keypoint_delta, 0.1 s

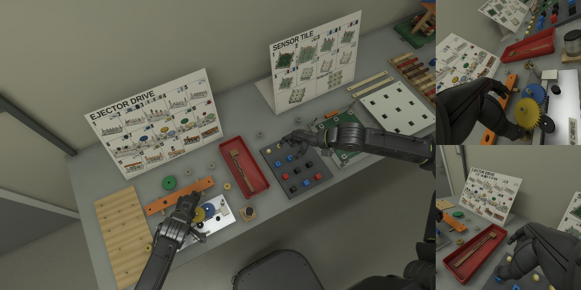R 236 777 327, -40 87 -30, -61 -1 79, 31, tips 13 10 105, 12 70 105, 5 37 62, -8 34 55, -18 33 50. L -85 875 151, 0 100 0, -22 0 -97, 64, tips 13 -1 104, 20 -78 105, 6 -77 105, -8 -34 55, -18 -32 50. Base. Camera 940, 0 91 41, 100 0 0

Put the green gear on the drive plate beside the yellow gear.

R500500501502501496497501503t500500500i500500500m500500499r500500500l500500500 L459495544498500495502500503t500500500i500500500m500499500r500500500l500500499 B500500500
